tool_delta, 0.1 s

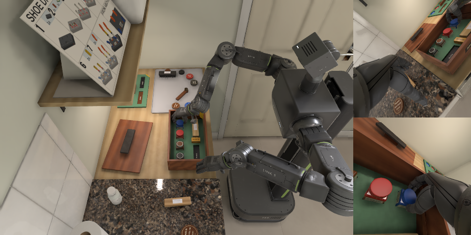R -15 1033 797, -5 100 2, -93 -6 35, 34, tips 4 16 104, 23 62 105, 8 64 105, -8 35 48, -18 35 43. L 113 898 446, 0 100 0, 97 0 -26, 81, tips 13 10 103, 18 -89 104, 3 -90 105, -11 -90 102, -24 -88 86. Base. Camera 1088, -2 78 63, 100 3 0

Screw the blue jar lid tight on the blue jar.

R500500499495499500503t501499500i500503500m500502500r500500500l500500500 L500500500500500500500 B500500500
